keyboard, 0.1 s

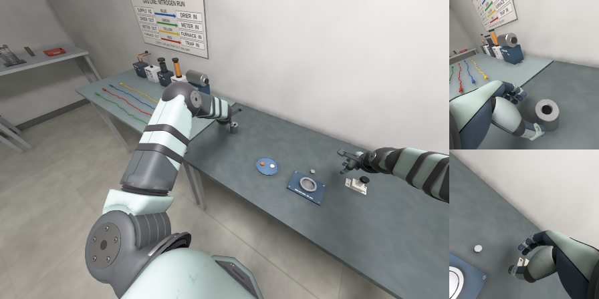R 464 481 330, -9 99 10, 70 -1 72, 31, tips 13 17 105, 20 61 105, 5 61 105, -8 34 56. L 22 525 669, 44 84 32, 59 0 -81, 64, tips 13 -1 104, 18 -78 106, 3 -77 105, -10 -79 102. Camera 610, 0 75 66, 100 0 0

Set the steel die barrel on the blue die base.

R> d5 f7 w2 k1 l1
